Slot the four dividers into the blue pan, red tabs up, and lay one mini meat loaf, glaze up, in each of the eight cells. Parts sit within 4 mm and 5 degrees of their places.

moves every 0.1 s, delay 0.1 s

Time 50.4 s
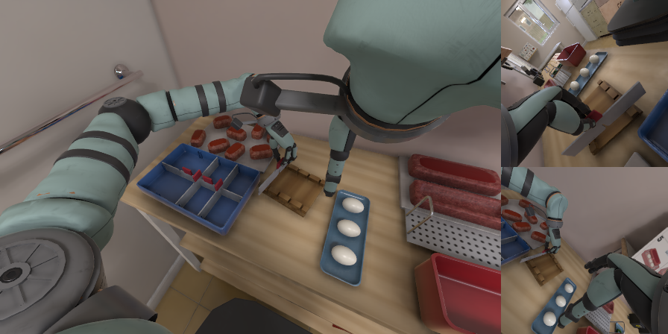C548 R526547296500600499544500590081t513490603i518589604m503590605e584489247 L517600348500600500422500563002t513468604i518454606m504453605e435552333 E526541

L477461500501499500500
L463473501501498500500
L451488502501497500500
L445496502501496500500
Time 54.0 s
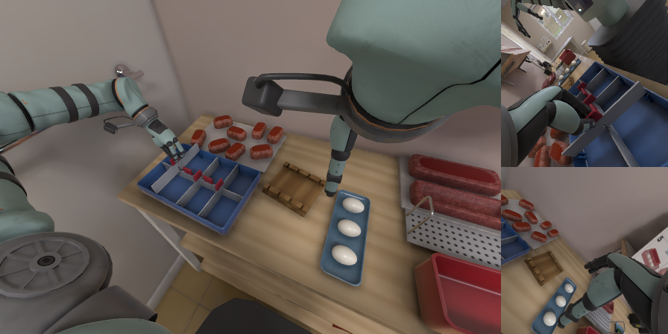C548 R527547296500600499544500590081t513490603i518589604m503590605e585489247 L439600354505600497412506547002t513468604i518454606m504453605e390537305 E526541

L500508499
L501508498e503500504
L501508498e503500504
L501507498e502503503
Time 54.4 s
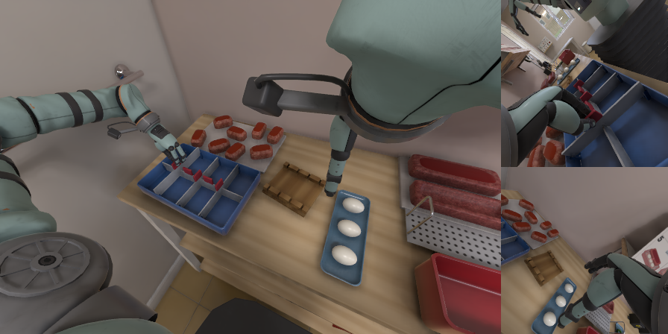C548 R527548296500600499544500590081t513490603i518589604m503590605e585489247 L439604354506600496412508546002t513468604i518454606m504453605e391539306 E526541

L500506498e501505502
L501502499
L501499499t502492498i499507497m500504498
hold
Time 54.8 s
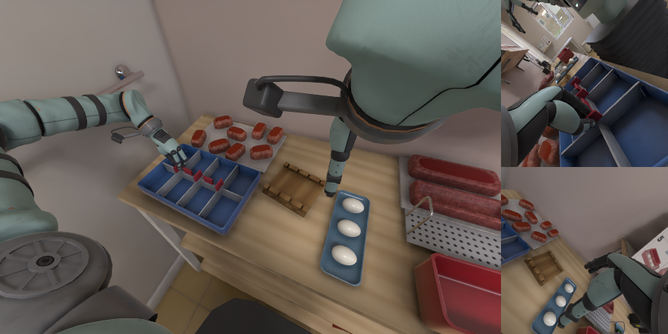C548 R527548296500600499544500590081t513490603i518589604m503590605e585489247 L439607354506600496412507546002t513468604i518454606m504453605e392540307 E526541

hold
hold
hold
L500499499t501495499i500503499m500502499
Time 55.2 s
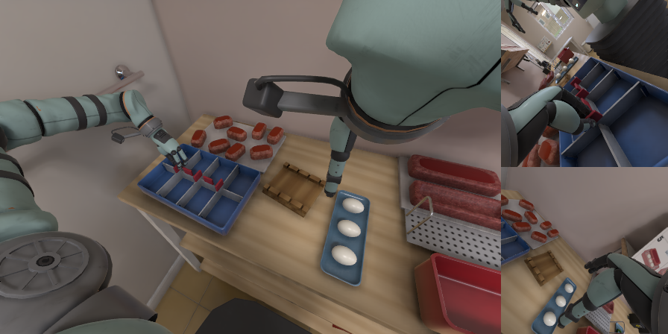C548 R527548296500600499544500590081t513490603i518589604m503590605e585489247 L439607354506600496412507547002t513469605i518454605m504454605e392540307 E526541

L500500499t500499500i500501500m500501500
Lt500501500i500499500m500499500
Lt500501500i500499500m500498500
Lt500502500i500498500m500497500
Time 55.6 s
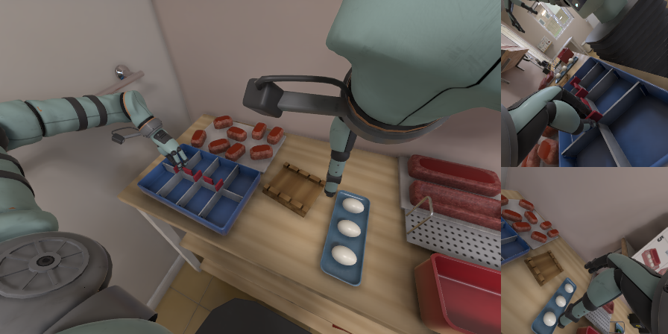C548 R527548296500600499544500590081t513490603i518589604m503590605e585489247 L439608354506600496412507546005t513470605i518453606m503453605e392540307 E526541

L501497498t500503500i500497500m500497500
L501489498t500505500i500494500m500495500
L501479499
L500469499t500502499
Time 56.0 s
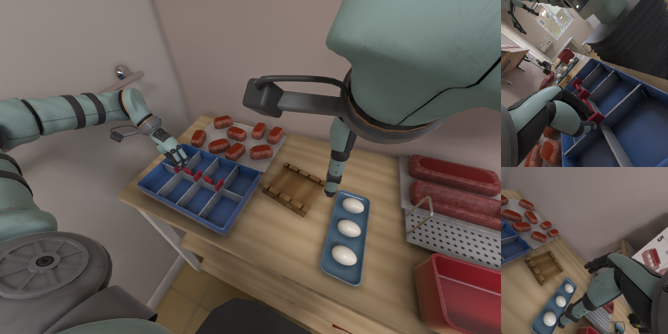C548 R527548296500600499544500590081t513490603i518589604m503590605e585489247 L439604354506600496412507546014t513474605i518448606m503448605e391538306 E526541

L500464498
L501476498
L501491498
hold
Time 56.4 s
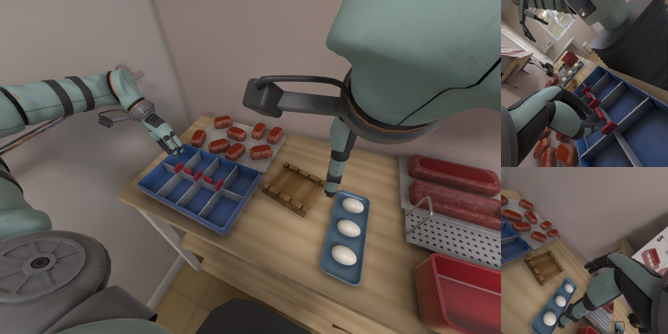C548 R527548296500600499544500590081t513490603i518589604m503590605e585489247 L439594354506600496412507546016t513475604i518447606m503447605e390535305 E526541

hold
hold
Lt500504501i500495501m500503498
Lt499515502i498483502m501512488
Lt500525501i497472500m501515474
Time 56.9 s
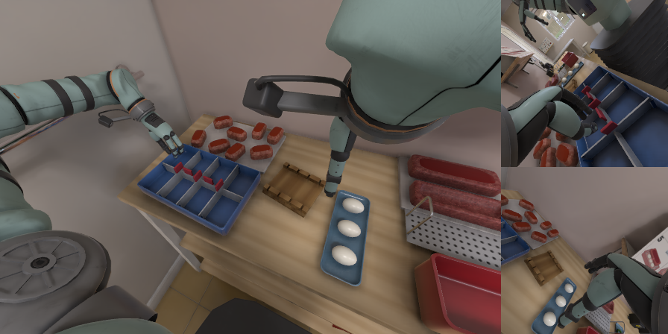C548 R527548296500600499544500590081t513490603i518589604m503590605e585489247 L439594354506600496412507546018t513477605i518444606m504449604e390535304 E526541

Lt500529499i496471497m501513465
Lt500523497i496481496m501505474
Lt500513497m501502487
L500498499m500501495
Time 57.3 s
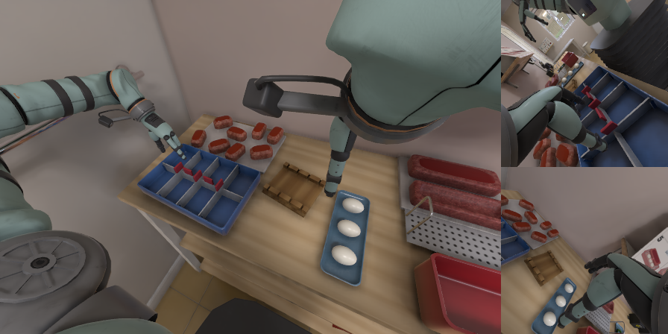C548 R527548296500600499544500590081t513490603i518589604m503590605e585489247 L439594354506600496412507546054t512505605i514414605m505464570e391535304 E526541

Lm500500496
hold
L503499501501502500500t500491501i500509501m500499498
L509499507503507499500t500490502i500515502
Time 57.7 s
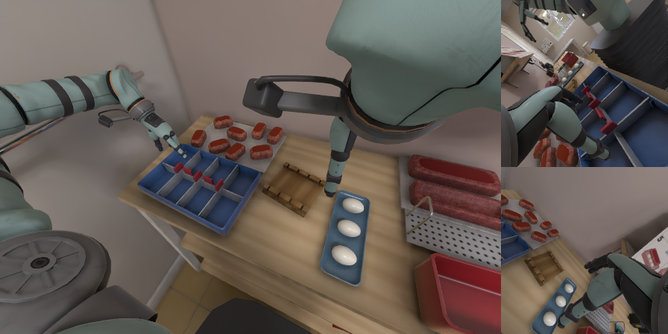C548 R527548296500600499544500590081t513490603i518589604m503590605e585489247 L439594354506600496412507546060t512510603i513411604m505464563e391535304 E526541

L516500515505512498500t500491501i500509501
L523501522507517498500t500493500i500506500
L528503528508522497500i500503500
L533504534510526495500t500499500i500501500
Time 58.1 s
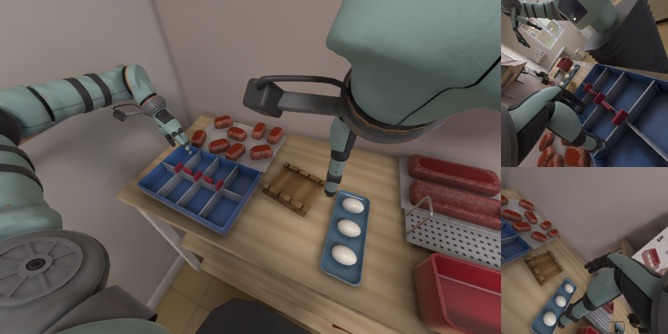C548 R527548296500600499544500590081t513490603i518589604m503590605e585489247 L447595363509600502424506565042t513498604i513425605m505464563e401543316 E526541

L536506536510528493500t500494500i500506500m500500499
L534511535509527493500t500498500i500501500m500500499
L529516529508522494500t500494500i500505500
L520520518505515496500t500501500i500498500m500500501
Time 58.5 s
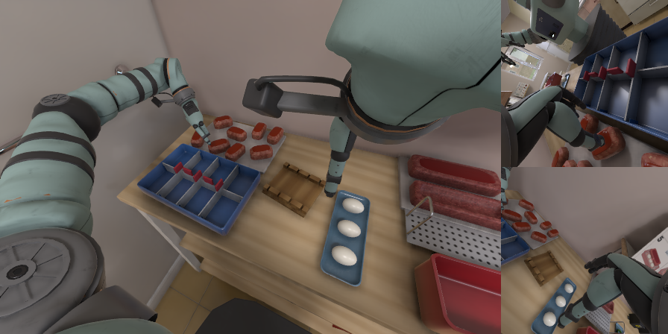C548 R527548296500600499544500590081t513490603i518589604m503590605e584489247 L462600379522597508457502590036t513494604i513428605m505463562e426549330 E526541

L510519509503508498500t500501500m500500501
L504513503502503499500
L501506500
L500501498501500500500
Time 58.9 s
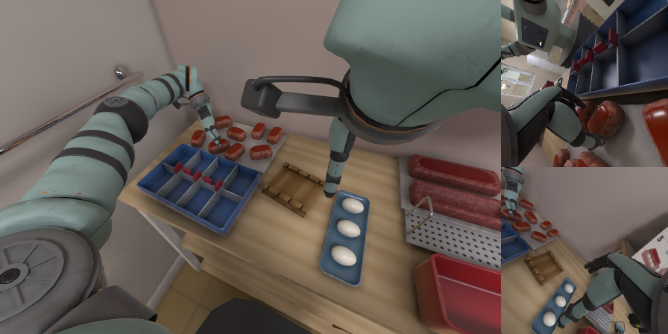C548 R526548296500600499544500590081t513490603i518589604m503590605e584489247 L466607383526596509467501594037t513495604i513427605m505463563e435554333 E526541

hold
hold
hold
hold
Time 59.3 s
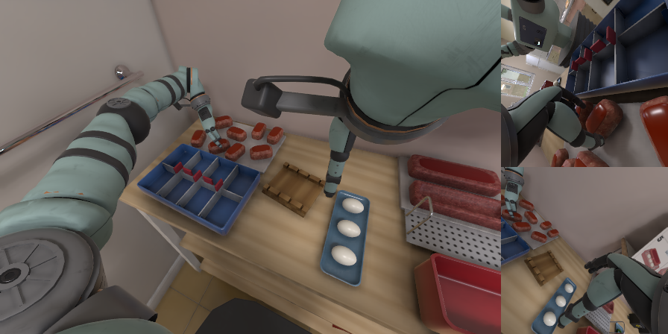C548 R526548296500600499544500590081t513490603i518589604m503590605e584489247 L466608383526596509467500594037t512495604i513427605m505463563e435554333 E526541

hold
L500498497
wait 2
L500508496t500498500i500502500
L500517496t500492500i500507500
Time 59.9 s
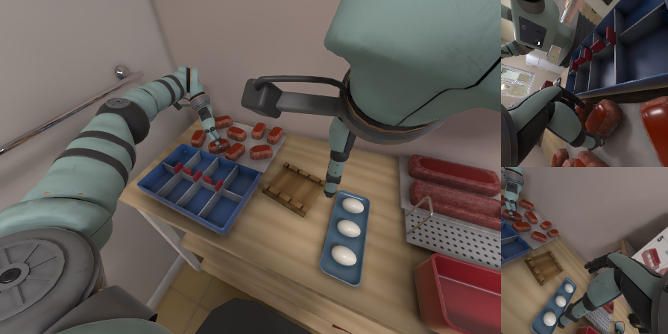C548 R526548296500600499544500590081t513490603i518589604m503590605e584489247 L466608383526596509467500594037t512495604i513427605m505463563e435554333 E526541

L501514497t500488500i500512500
L501507498t500488500i500512500
Lt501500500i500501500
L500499497t501498499i501503499m500500498
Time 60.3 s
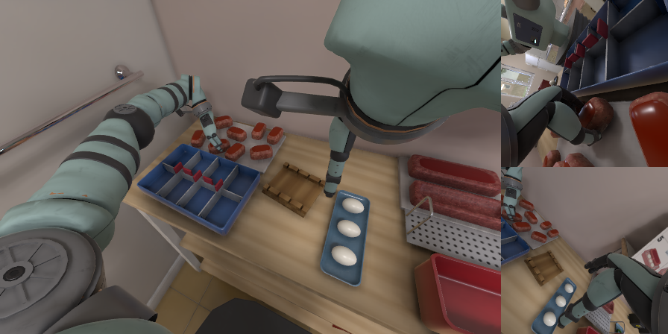C548 R526548296500600499544500590081t513490603i518589604m503590605e584489247 L466614383526596509467500594025t512487605i513435606m505463563e436557332 E526541

Lt501496499i501504499m500500497
Lt500493499i500507499
L500492497t500493500m500500497
L500483497
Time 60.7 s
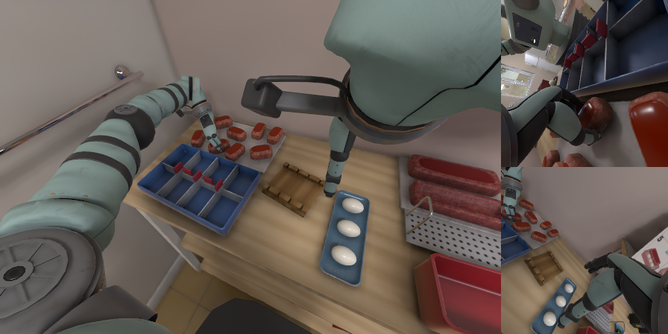C548 R526548296500600499544500590081t513490603i518589604m503590605e584489247 L466614383526596509467500594024t513486604i513436605m505463560e436557333 E526541

L501473497t500493499i501507499m500500497
L500465496500502500500t500493499
L493463491500512500500m500500497
L487468486500523500500
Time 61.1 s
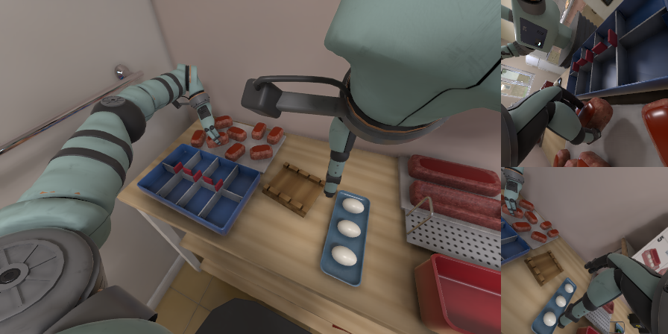C548 R526548296500600499544500590081t513490603i518589604m503590605e584489246 L466604383526596509468500595022t513485604i513437605m505463557e433551332 E526541

L484478484500528500500
L483488483500531500500
L482494482500532500500
L482497482500532500500
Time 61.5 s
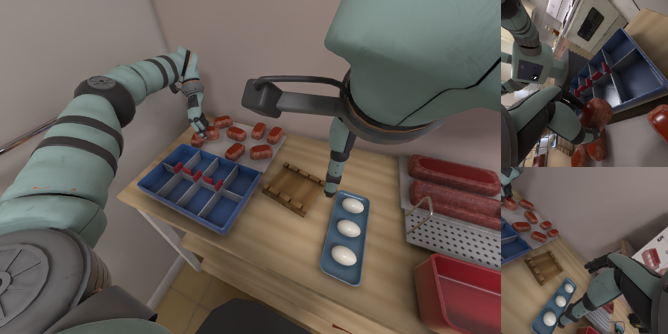C548 R526548296500600499544500590081t513490603i518589604m503590605e584489247 L459595377528596499507500600022t513485604i513438605m505463555e432542332 E526541

L482498482500531500500
L482498482500531501500
L482498483500532501500
L482498483500531500500
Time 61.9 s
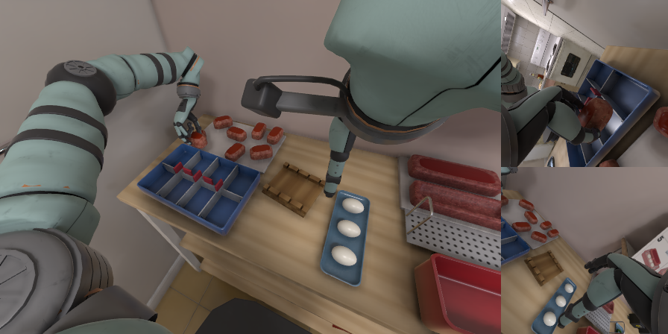C548 R526548296500600499544500590081t513490603i518589604m503590605e584489247 L449595369523596485558500582021t513484604i513438605m505463555e426533329 E526541

L483498483500531500500
L483498483500531501500
L483497483500531501500
L483497483500531500500
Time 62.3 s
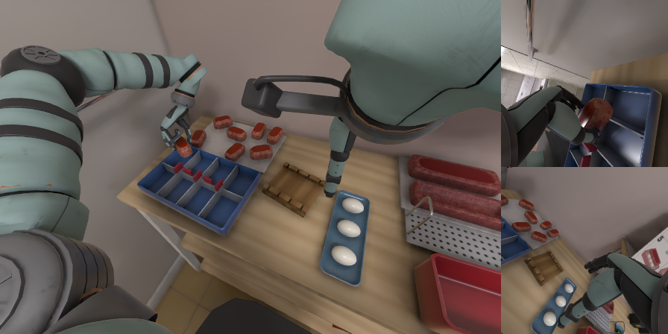C548 R526548296500600499544500590081t513490603i518589604m503590605e584489247 L442595363514596477586500551021t513484604i513438605m505463555e420528325 E526541

L483498483500531500500
L483498483500531500500
L483499483500530500500
L483500483500530501500
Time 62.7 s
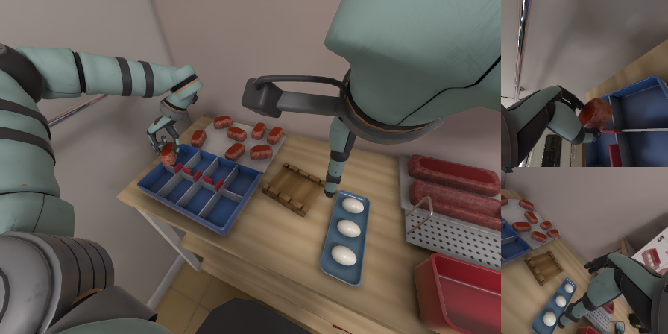C548 R526548296500600499544500590081t513490603i518589604m503590605e584489247 L433595355500596473600500499021t513484604i513438605m505463555e407523316 E526541

L483503483500529501500
L485508484499526500500
L490513488499519500500
L494517493500512500500
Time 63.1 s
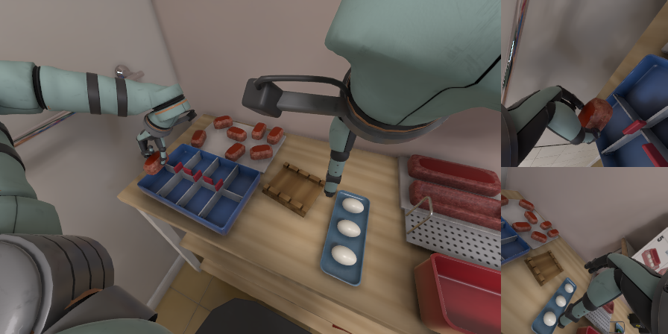C548 R526548296500600499544500590081t513490603i518589604m503590605e585489247 L426598349489596475591500459021t513484604i513438605m505463555e398524309 E526541

L497513496
L499507498500501500500
hold
hold
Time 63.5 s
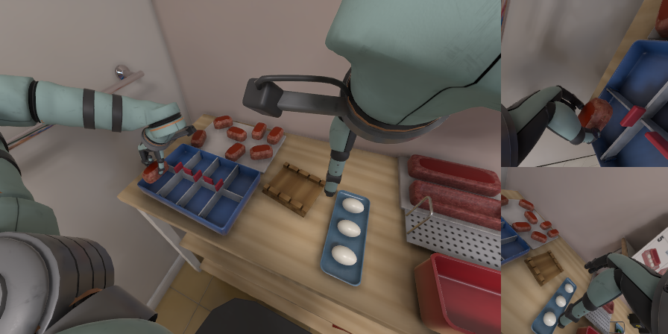C548 R527548296500600499544500590081t513490603i518589604m503590605e585489247 L424604347486596475588500452021t513484604i513438605m505463555e397525309 E526541

hold
hold
L501498499
L501498500
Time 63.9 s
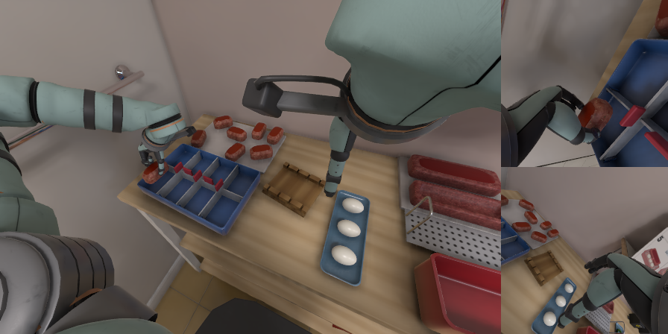C548 R527548296500600499544500590081t513490603i518589604m503590605e585489247 L424604347487596476588500452021t513484604i513438605m505463555e397525309 E526541

hold
hold
hold
L500506498501501500500
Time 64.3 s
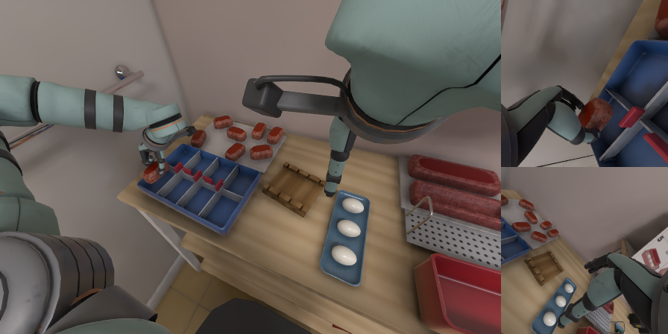C548 R527548296500600499544500590081t513490603i518589604m503590605e585489247 L424604348487596476588500452021t513484604i513438605m505463555e398525309 E526541

L500515498
L501519499500501500500
L501518499
L500514498t501493499m500499499
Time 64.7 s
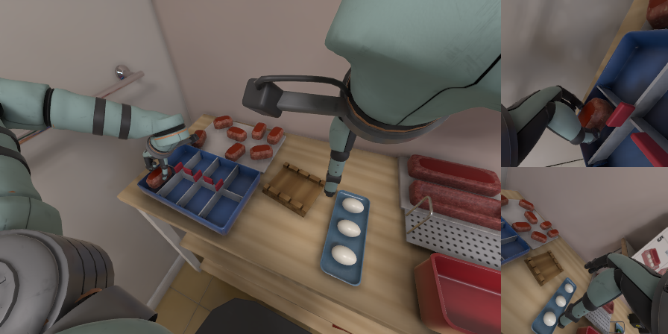C548 R527548296500600499544500590081t513490603i518589604m503590605e585489247 L424612348486596476587500450021t513484604i513438605m505463555e400528312 E526541

L500508498
L501503498
hold
hold
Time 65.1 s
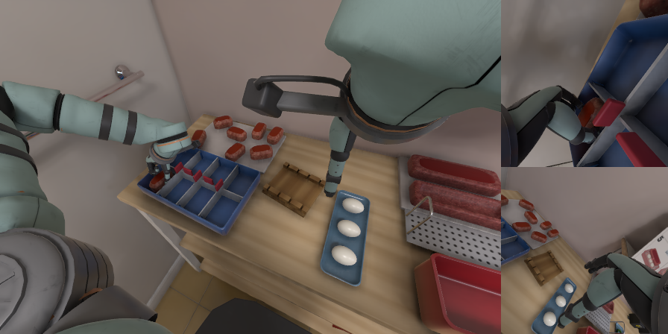C548 R527548296500600499544500590081t513490603i518589604m503590605e585489247 L424615348486596476587500451021t513483604i513438605m505462554e400529313 E526541

hold
L500499499t500497500i500503500
L500500499t500501500i500500501
Li500499500
L501496499t500502500i500499500
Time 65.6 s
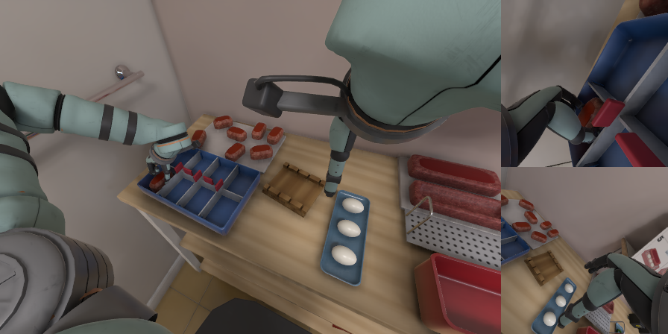C548 R527548296500600499544500590081t513490603i518589604m503590605e585489247 L424616348486596476587500451022t513484604i513437605m505462554e400529313 E526541

L501488499t500502500i500498499
L501478499t500503500i500497500
L502468502501499500500t500509500i500491500m500501503
L504462508502498499500t500509500m500500505
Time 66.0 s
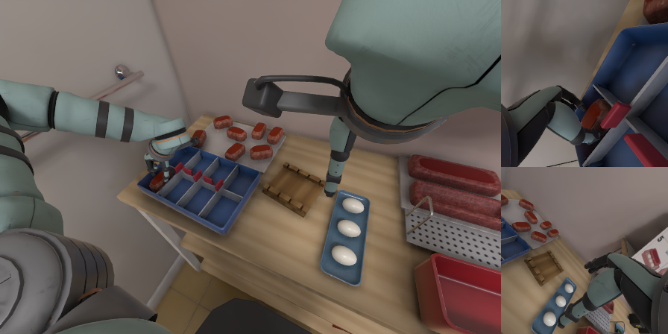C548 R527548296500600499544500590081t513490603i518589604m503590605e585489247 L424611348486596476587500450025t513486604i513435605m505462554e399528311 E526541

L511468524504495498500m500500505
L518478540506491497500m500500505
L522488549507489497500
L523495551508489497500
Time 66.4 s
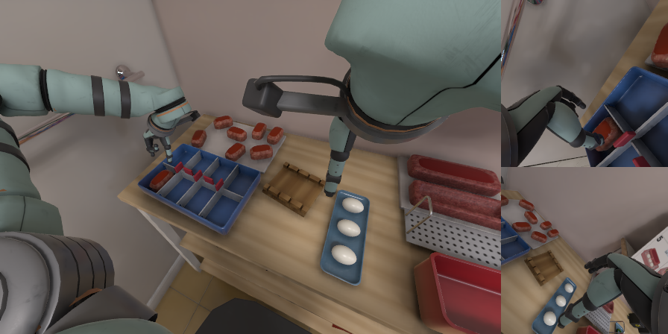C548 R527548296500600500544500590081t513490603i518589604m503590605e585490247 L429598359491598481591500458037t513494604i513427605m505463560e403524313 E526541

L523498550509489497500m500500501
L522500549510489498500m500500501
L521505546509490498500
L519511540508492498500
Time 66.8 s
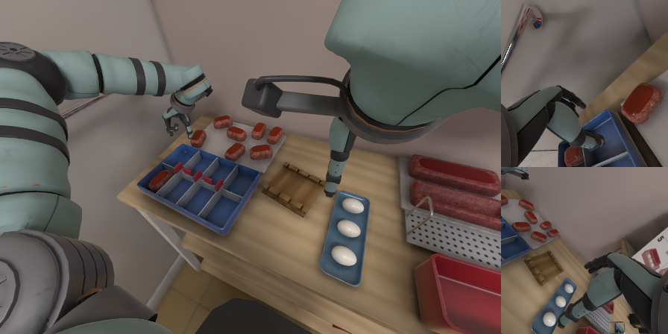C548 R526548296500600499544500590081t513490603i518589604m503590605e584489247 L439598382498600491597500474038t513495604i513427605m505463562e418527324 E526541

L513518528507494499500
L508521516505496500500
L503515507
L500508501
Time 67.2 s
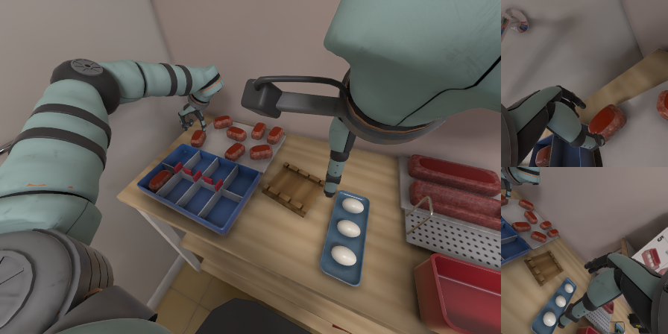C548 R526548296500600499544500590081t513490603i518589604m503590605e584489247 L445605395500600499599500484038t513495604i513427605m505463562e431536331 E526541

hold
hold
hold
hold
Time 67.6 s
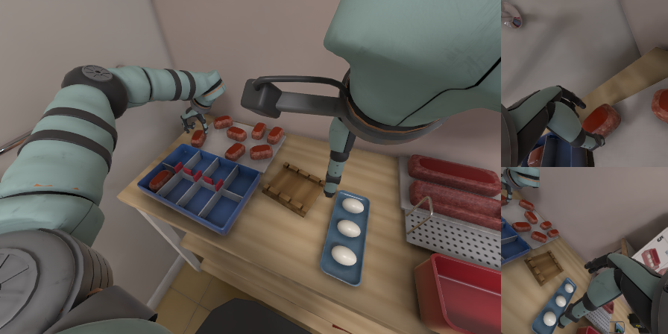C548 R526548296500600499544500590081t513490603i518589604m503590605e584489247 L445607396500600500599500484038t513495604i513427605m505463562e432538331 E526541

L501509498t500494500i500506500
L501518498t500488500i500512500
L500515499t500488500i500512500
L500507499t500493500i500504500
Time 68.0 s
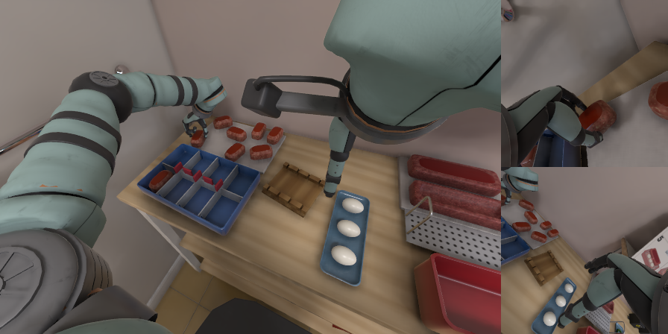C548 R526548296500600499544500590081t513490603i518589604m503590605e584489247 L445613396500600500599500484027t513488604i513434605m505463562e433541332 E526541

L501502498t500499500i500502500m500500499
Lt501496499i501505499m500500497
hold
L500498498t500494499i501508499m500500497
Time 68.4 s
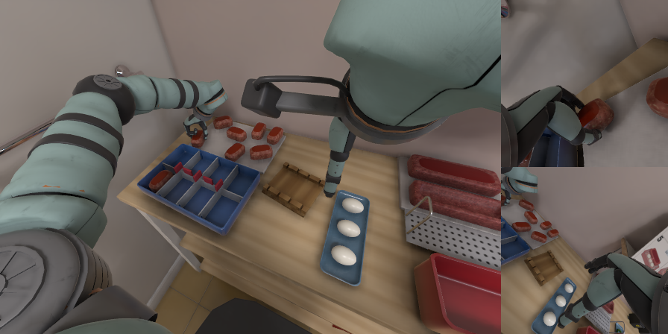C548 R526548296500600499544500590081t513490603i518589604m503590605e584489247 L445614396500600500599500484025t513486604i513436605m505463560e433542332 E526541

L500492498m500500497
L500483499t500494500
L501472498m500500497
L502463495500501500500t500493500
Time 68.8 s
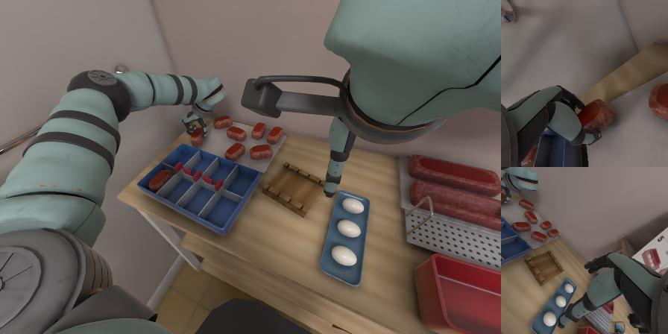C548 R526548296500600499544500590081t513490603i518589604m503590605e584489246 L445610396500600500599500484023t513486604i513438605m505463557e432540331 E526541

L504461480500505500500
L507465464500509500500
L510477450500513501500
L512491442499515501500
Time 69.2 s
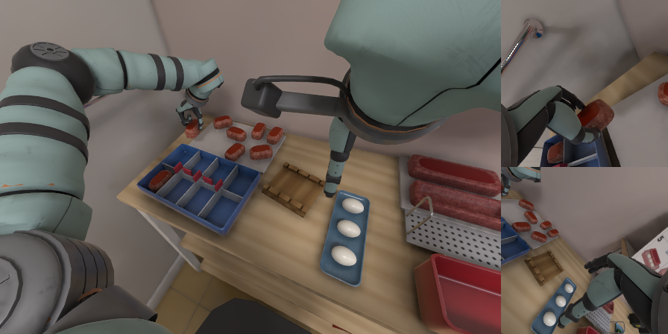C548 R526548296500600499544500590081t513490603i518589604m503590605e584489247 L448595382500600501596501471022t513485605i513438605m505463555e421526325 E526541

L512501443499515500500t500493499i500507499m500499499
L511508449499513500500
L508516464498509500500
L505520480498505500500
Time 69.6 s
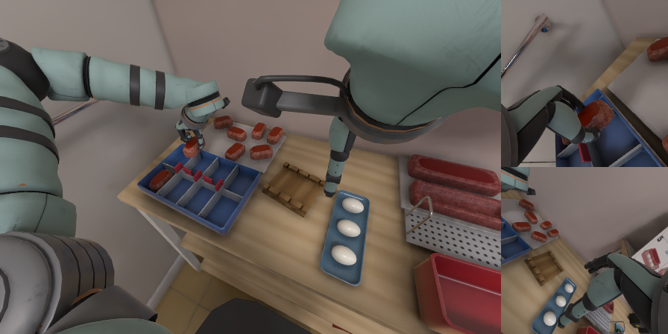C548 R526548296500600499544500590081t513490603i518589604m503590605e584489247 L452597363500600501589501454022t513485605i513438605m505462554e414524321 E526541

L503516491499502500500
L501508497
hold
hold
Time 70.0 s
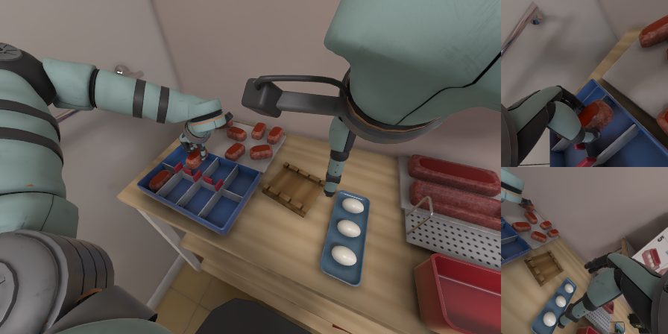C548 R526548296500600499544500590081t513490603i518589604m503590605e584489247 L453604360500600500588500452021t513484605i512439605m505462554e413526321 E526541

hold
hold
L501507499
L501516498
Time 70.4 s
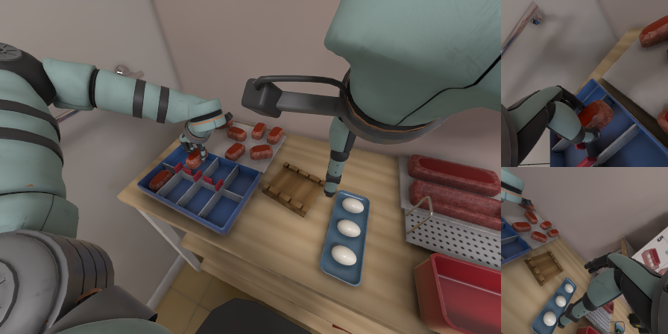C548 R526548296500600499544500590081t513490603i518589604m503590605e584489247 L453604360500600500588500452021t513484605i513439605m505462554e413526322 E526541

L500520498
L500519499
L500513499
L500508498
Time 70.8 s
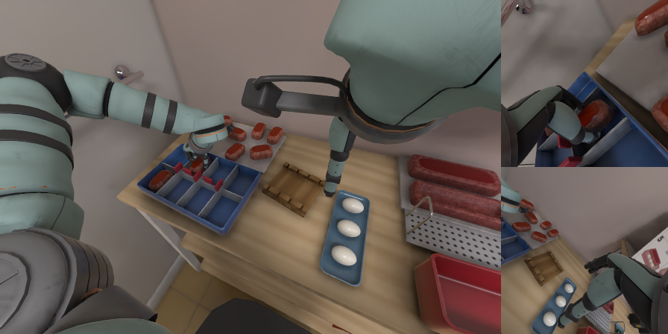C548 R526548296500600499544500590081t513490603i518589604m503590605e584489247 L453614360500600500588500452021t513484605i513439605m505462554e416531324 E526541

L500503498
hold
hold
L501499499t501495499i501505499
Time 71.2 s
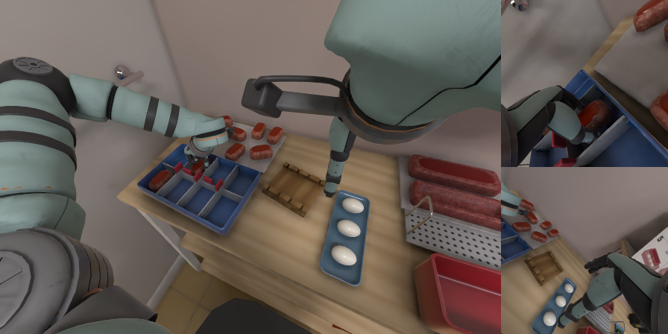C548 R526548296500600499544500590081t513490603i518589604m503590605e584489247 L453615360500600500588500452021t513484605i513439605m505462554e416532324 E526541

L501500499t500498500i500502500
Lt500501500i500499500
L500497498t500502500i500499500
L500487498t500502500i500498500
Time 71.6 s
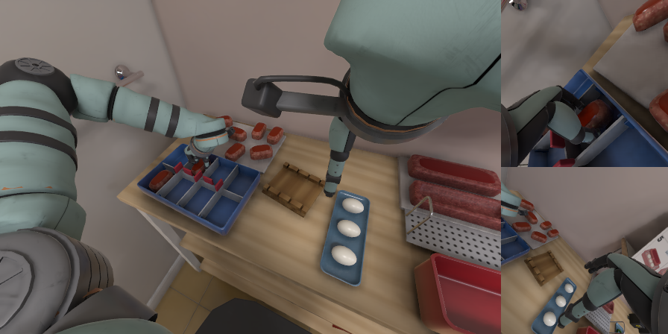C548 R526548296500600499544500590081t513490603i518589604m503590605e584489247 L453616360500600500588500452023t513485605i512437605m505462554e416532324 E526541

L501475499t500503500i500498500
L502465505500502500500t500506500i500495500m500500501
L504461515500505500500t500509500i500491500m500501504
L508469533500512500500t500507500i500492500m500500505
